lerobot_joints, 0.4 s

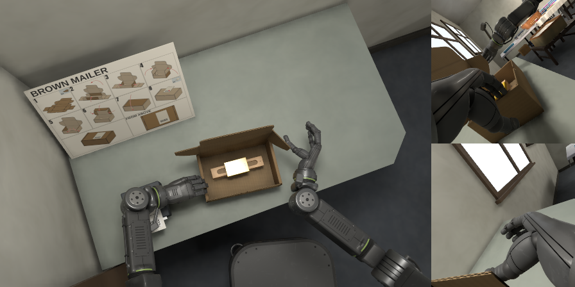R joints 12 -1 -48 81 108 60 -11, 556 14 916, 89 42 -18, 42 -91 0, 63, tips 12 1 104, 17 76 105, 4 76 105, -10 77 102, -23 77 91. L joints 7 48 -15 68 117 -77 -105, 414 322 828, 10 -44 -89, -18 88 -45, 45, tips 13 -11 105, 18 -67 105, 3 -70 105, -11 -69 102, -23 -70 91. Torso joints 798. Base. Camera 321 278 2092, 18 -2 -98, -8 -100 1
{"right_j1.pos": 12.5, "right_j2.pos": -1.1, "right_j3.pos": -47.6, "right_j4.pos": 80.9, "right_j5.pos": 108.0, "right_j6.pos": 59.8, "right_j7.pos": -11.1, "right_grip.pos": 78, "right_thumb_x.pos": 12.4, "right_thumb_y.pos": 0.9, "right_thumb_z.pos": 103.9, "right_index_x.pos": 17.5, "right_index_y.pos": 76.4, "right_index_z.pos": 105.4, "right_middle_x.pos": 3.6, "right_middle_y.pos": 76.3, "right_middle_z.pos": 105.2, "right_ring_x.pos": -10.4, "right_ring_y.pos": 76.6, "right_ring_z.pos": 102.2, "right_little_x.pos": -22.8, "right_little_y.pos": 77.1, "right_little_z.pos": 91.0, "left_j1.pos": 7.4, "left_j2.pos": 47.7, "left_j3.pos": -15.4, "left_j4.pos": 68.4, "left_j5.pos": 117.3, "left_j6.pos": -77.2, "left_j7.pos": -104.5, "left_grip.pos": 56, "left_thumb_x.pos": 12.7, "left_thumb_y.pos": -11.1, "left_thumb_z.pos": 104.7, "left_index_x.pos": 17.7, "left_index_y.pos": -67.4, "left_index_z.pos": 105.0, "left_middle_x.pos": 3.3, "left_middle_y.pos": -70.2, "left_middle_z.pos": 105.1, "left_ring_x.pos": -10.8, "left_ring_y.pos": -68.7, "left_ring_z.pos": 102.5, "left_little_x.pos": -22.8, "left_little_y.pos": -70.1, "left_little_z.pos": 91.3, "t1.pos": 798.3, "forward.pos": 0.0, "left.pos": 0.0, "turn_left.pos": 0.0}

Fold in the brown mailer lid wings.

{"right_j1.pos": 12.6, "right_j2.pos": 2.3, "right_j3.pos": -53.2, "right_j4.pos": 84.9, "right_j5.pos": 111.5, "right_j6.pos": 58.1, "right_j7.pos": -12.1, "right_grip.pos": 88, "right_thumb_x.pos": 12.4, "right_thumb_y.pos": -4.5, "right_thumb_z.pos": 103.9, "right_index_x.pos": 17.5, "right_index_y.pos": 78.4, "right_index_z.pos": 105.4, "right_middle_x.pos": 3.6, "right_middle_y.pos": 78.3, "right_middle_z.pos": 105.1, "right_ring_x.pos": -10.4, "right_ring_y.pos": 78.6, "right_ring_z.pos": 102.2, "right_little_x.pos": -22.8, "right_little_y.pos": 80.1, "right_little_z.pos": 90.0, "left_j1.pos": 7.8, "left_j2.pos": 47.4, "left_j3.pos": -16.4, "left_j4.pos": 67.9, "left_j5.pos": 116.0, "left_j6.pos": -76.6, "left_j7.pos": -104.1, "left_grip.pos": 37, "left_thumb_x.pos": 12.0, "left_thumb_y.pos": -11.0, "left_thumb_z.pos": 104.7, "left_index_x.pos": 17.7, "left_index_y.pos": -66.3, "left_index_z.pos": 104.5, "left_middle_x.pos": 3.3, "left_middle_y.pos": -60.4, "left_middle_z.pos": 106.4, "left_ring_x.pos": -10.8, "left_ring_y.pos": -69.3, "left_ring_z.pos": 102.4, "left_little_x.pos": -22.8, "left_little_y.pos": -70.1, "left_little_z.pos": 91.3, "t1.pos": 797.4, "forward.pos": -0.1, "left.pos": -0.2, "turn_left.pos": 0.0}
